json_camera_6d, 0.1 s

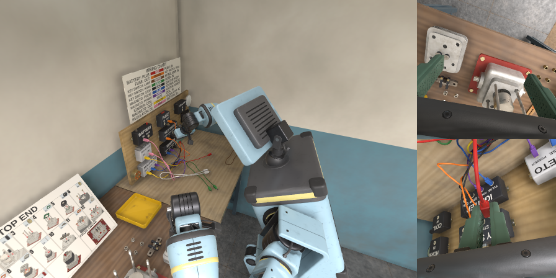R -173 7 1240, -39 47 79, -77 31 -56, 11. L -68 354 649, -4 86 52, -27 49 -83, 110. Base. Camera 870, 4 -85 -52
{"right": {"position": [-0.173, 0.007, 1.240], "rotation": [0.508, 0.827, -0.242, -0.770, 0.310, -0.558], "gripper": 0.011}, "left": {"position": [-0.068, 0.354, 0.649], "rotation": [0.963, 0.170, -0.211, -0.268, 0.489, -0.830], "gripper": 0.110}, "base": [0.000, 0.000, 0.000]}

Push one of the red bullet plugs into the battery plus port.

{"right": {"position": [-0.216, -0.001, 1.204], "rotation": [0.613, 0.778, -0.142, -0.634, 0.376, -0.676], "gripper": 0.000}, "left": {"position": [-0.068, 0.354, 0.649], "rotation": [0.963, 0.170, -0.211, -0.268, 0.489, -0.830], "gripper": 0.110}, "base": [0.000, 0.000, 0.000]}
